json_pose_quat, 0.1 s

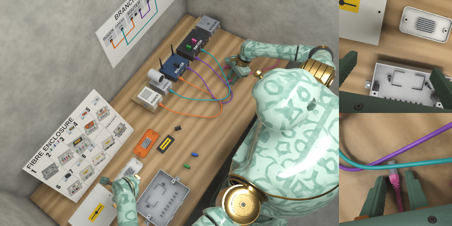R 379 -353 15, 19 37 -91, 89 -47 0, 29. L 417 385 157, 27 0 -96, 0 -100 0, 110. Base. Camera 40 399 1303, 34 -30 -89, -81 -58 -11
{"right": {"position": [0.379, -0.353, 0.015], "rotation": [0.110, -0.836, -0.505, -0.183], "gripper": 0.029}, "left": {"position": [0.417, 0.385, 0.157], "rotation": [0.000, -0.991, 0.000, -0.134], "gripper": 0.110}, "base": [0.000, 0.000, 0.000]}

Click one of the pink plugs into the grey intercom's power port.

{"right": {"position": [0.379, -0.353, 0.016], "rotation": [0.110, -0.837, -0.505, -0.183], "gripper": 0.000}}
